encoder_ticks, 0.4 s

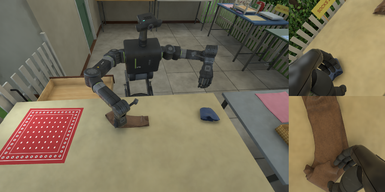R joints 110 29 -100 63 100 -106 4, 534 -248 178, -72 -40 -57, 49 28 -82, 40, tips 15 19 124, 21 74 125, 4 74 126, -12 74 122, -27 76 109. L joints 74 78 -28 118 93 -87 13, 443 335 296, 1 0 -100, -91 42 -1, 40, tips 15 -19 124, 21 -74 125, 4 -74 125, -12 -74 122, -28 -77 109. Torso joints 153. Base. Camera 1059 -189 902, -68 15 -72, 19 98 2
3303,2375,914,2763,3191,837,2095,40,15,19,124,21,74,125,4,74,126,-12,74,122,-27,76,109,2894,2931,1729,3389,3103,1060,2195,40,15,-19,124,21,-74,125,4,-74,125,-12,-74,122,-28,-77,109,153,0,0,2048

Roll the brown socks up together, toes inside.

3352,2440,971,2856,3183,883,2130,40,15,19,124,21,74,125,4,74,125,-13,74,122,-28,76,110,2895,2932,1730,3390,3103,1060,2196,40,15,-19,124,21,-74,125,4,-74,125,-12,-74,123,-28,-77,109,153,0,0,2048
